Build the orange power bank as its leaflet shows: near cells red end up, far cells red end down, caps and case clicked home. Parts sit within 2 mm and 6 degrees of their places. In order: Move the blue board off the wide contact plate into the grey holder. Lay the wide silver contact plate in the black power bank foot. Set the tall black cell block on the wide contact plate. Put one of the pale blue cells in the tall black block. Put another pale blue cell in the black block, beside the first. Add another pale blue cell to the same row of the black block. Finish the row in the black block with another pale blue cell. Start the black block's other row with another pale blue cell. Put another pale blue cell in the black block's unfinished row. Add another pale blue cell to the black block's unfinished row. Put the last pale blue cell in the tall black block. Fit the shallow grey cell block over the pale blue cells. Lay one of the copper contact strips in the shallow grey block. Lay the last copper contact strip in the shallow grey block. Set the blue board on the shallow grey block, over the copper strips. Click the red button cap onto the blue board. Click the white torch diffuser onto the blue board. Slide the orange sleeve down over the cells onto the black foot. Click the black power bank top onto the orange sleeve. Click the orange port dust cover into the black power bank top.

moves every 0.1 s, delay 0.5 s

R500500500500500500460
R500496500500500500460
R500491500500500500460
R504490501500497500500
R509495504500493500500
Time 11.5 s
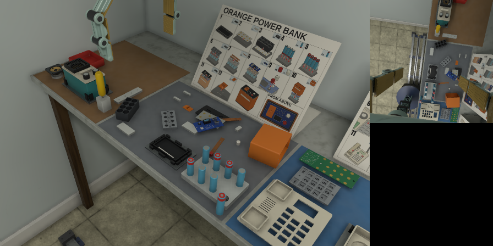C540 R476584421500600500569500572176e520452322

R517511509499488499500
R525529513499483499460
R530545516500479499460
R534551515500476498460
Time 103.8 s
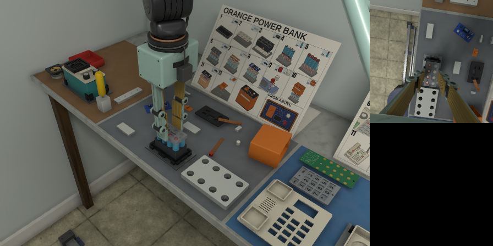C540 R492638412500600500569500572043e520465339

hold
hold
hold
hold
hold
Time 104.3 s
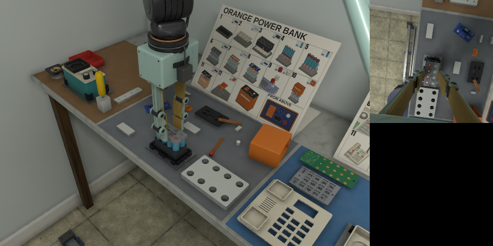C540 R492638412500600500569500572053e520465339

R500493500
R500486500
R504479503500498499500
R510478507499496496466
R520486514498492492500
R529496521497489487500
R539510528496485482500
R545518532495483478500
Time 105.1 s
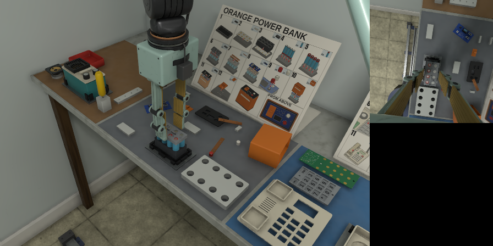C540 R492636412500600500569500572054e520464337

R547522533496483476500
R547522534496483474500
R547521533497483473500
R545521533497484473500
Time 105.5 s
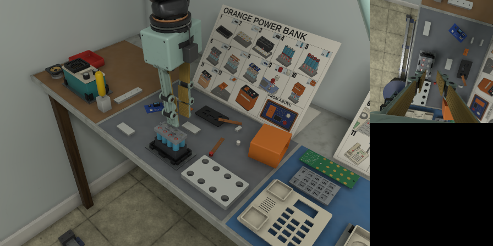C540 R500629417510600498561495579031e521464338

R539519527498486476500
R530517521499489479500
R519512513500492485500
R509508507
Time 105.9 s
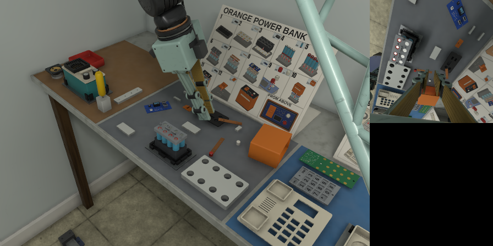C540 R519637430538592496538489592020e516480351

R503503502501498496500
hold
hold
hold
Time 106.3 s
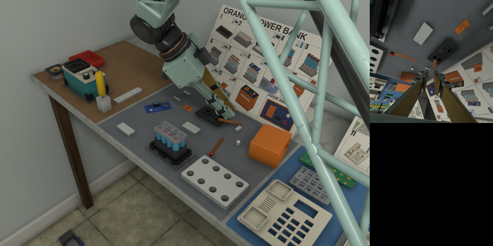C540 R535644441564577499516487598020e511498362

hold
hold
hold
R500505500
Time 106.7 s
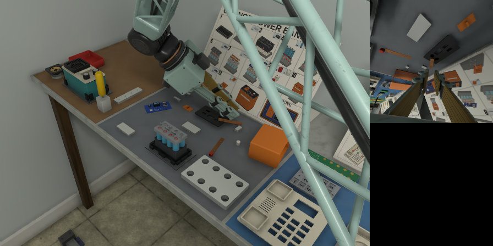C540 R537647443569572502512486598020e509502364

R501509500500499500500
R501514500
R500514500
R499512500
R500507500
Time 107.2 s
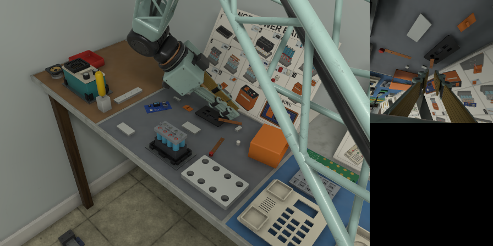C540 R538647443570572502512486598020e509502364

R500502500
hold
R500500500500500500488
hold
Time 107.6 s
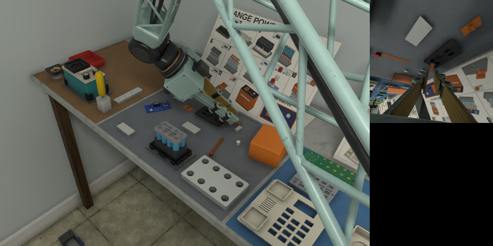C540 R538652443570571503511486598020e508505365

hold
hold
hold
hold
R500495500500500500505
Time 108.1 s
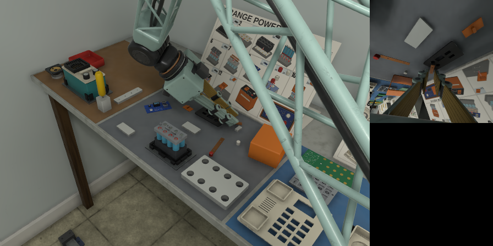C540 R538653443570571503511486598020e508506366

R499489499
R494481496500503500500
R489478493500506499500
R480479488499509498500
R473483483498513497500
R467486480497516496500
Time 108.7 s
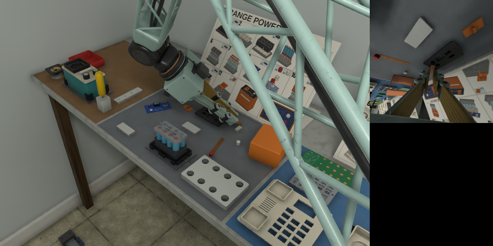C540 R538653443570571503511486598011e508506365

R464489478496517496500
R464491477495518496500
R464491476495518497500
R463491476494518498500
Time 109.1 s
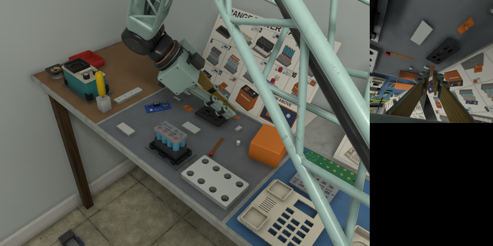C540 R533644440570571498517485597011e506502363

R463490476492517498500
R464490477491517498500
R466492477491516498500
R471494480491514499500
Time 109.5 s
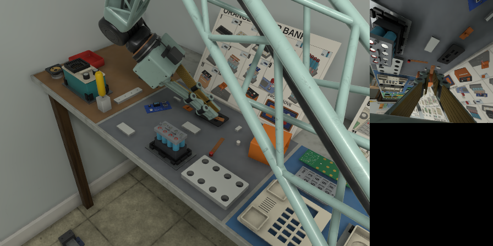C540 R519639431571568481538487592011e499509363

R477497485492510499500
R486501491494507499500
R493502495496504499500
R498502498
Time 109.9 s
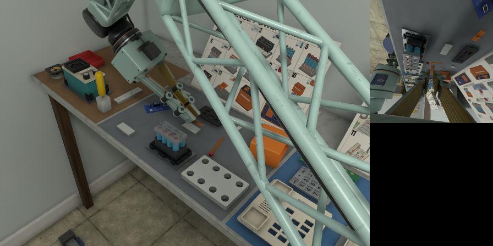C540 R503634422565564460557493582011e493519365

hold
R500501500500501500500
R500500500
hold
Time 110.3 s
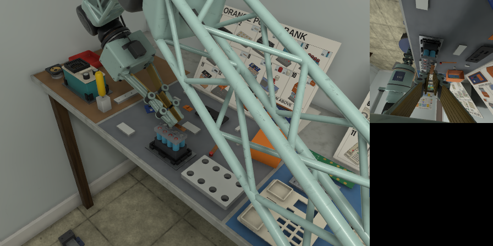C540 R493632416559560446568499574011e491528368

hold
hold
R500503499500499500500
R500506499
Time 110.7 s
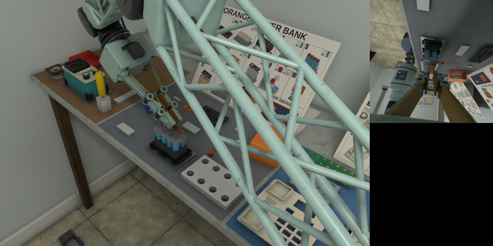C540 R493633415559558444569500572011e491530369

R500506500
R500504500501499500500
R500502500
R500501500
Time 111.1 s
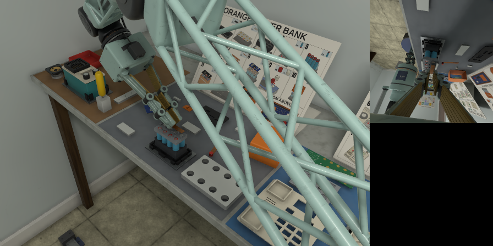C540 R493633415558558444570500572011e491530369

R500501501500500500500
hold
hold
R500500500500500500510
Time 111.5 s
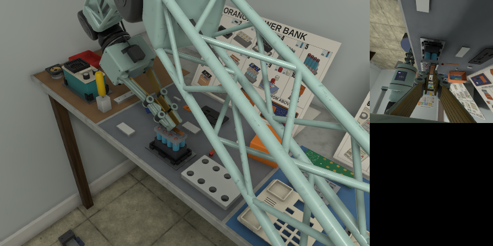C540 R493635415559558444569500573011e490531369

R500500500500500500507
hold
hold
hold
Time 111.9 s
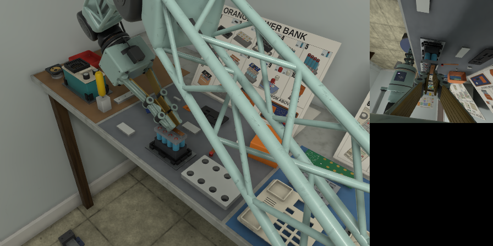C540 R493635415559559445568500573011e490531369

hold
hold
hold
hold
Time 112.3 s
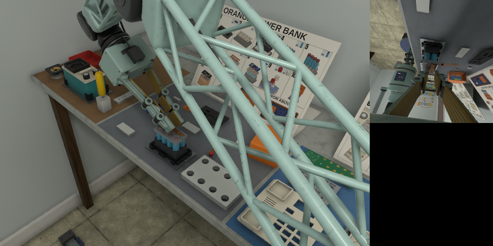C540 R493635415559559445568500573021e490531369

hold
hold
R500496500
R501491500501499499500
R504488500503494496500
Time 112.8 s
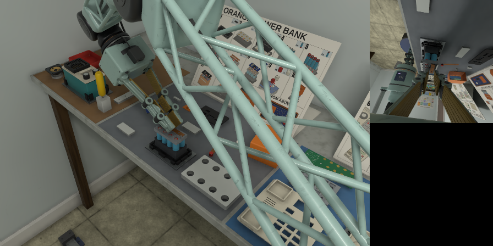C540 R493635415559559445568500573018e490531369

R508488500505488492500
R513493500507480487500
R517498501508472484500
R518503501507465483500
R518504502505461484500
R518505502501460486500
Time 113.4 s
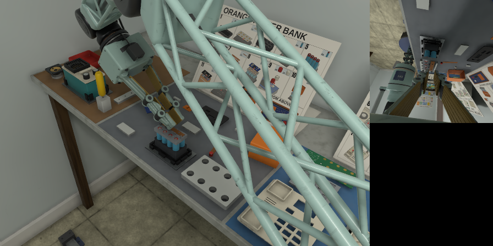C540 R494632415562558447566497575018e489528367

R518505502498460488500
R519505501494461492500
R519505500491461495500
R520506500488464498500
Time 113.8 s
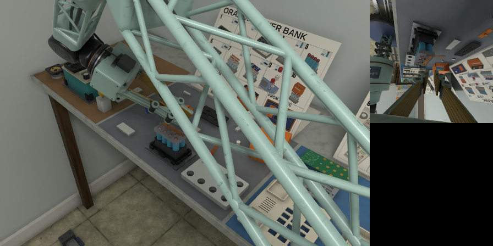C540 R501631416586547478535479591018e478518357

R519508500486467501500
R520507500485471505500
R521507499484474507500
R519510499485478508500
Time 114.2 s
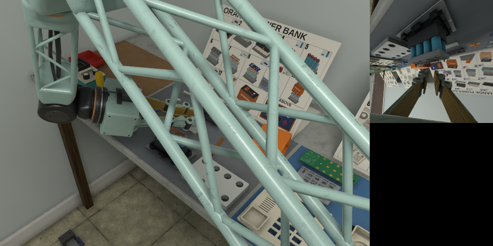C540 R509634417591531527478481596018e470507345

R517514499486482509500
R513519499489487508500
R510524499492492506500
R504524500495496503500
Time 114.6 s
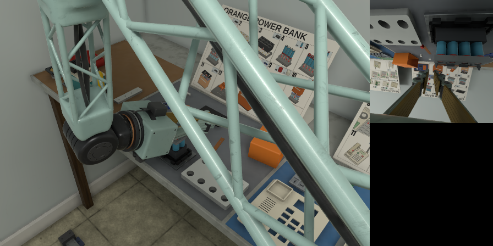C540 R517636417569537562435496576018e478491339

R502518501
R500509501
R500504500500500501500
hold
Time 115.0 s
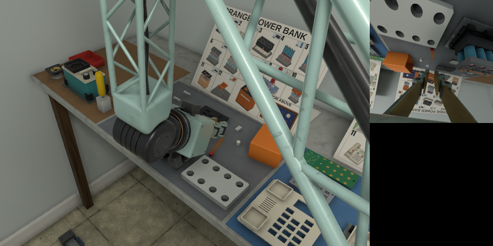C540 R524642416546555570417500555018e495479340

hold
hold
hold
hold
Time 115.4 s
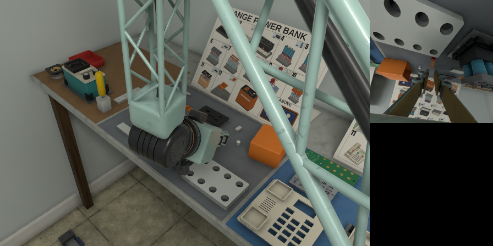C540 R525650416543558569415501552018e497483345

R500505500
R500509500
R500513501
R500512500
R500511500
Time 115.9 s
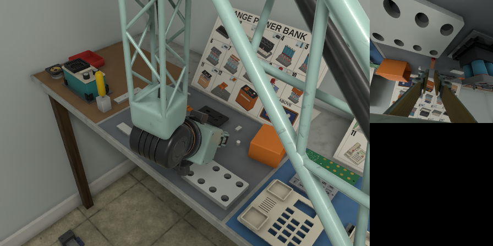C540 R525650416542559569415500552018e497483345

R500509500
R500509500
R500510500
hold
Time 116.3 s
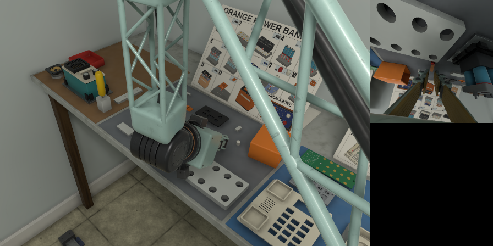C540 R525654416542559569415500552018e496486347

R501511500498500501491
hold
hold
hold
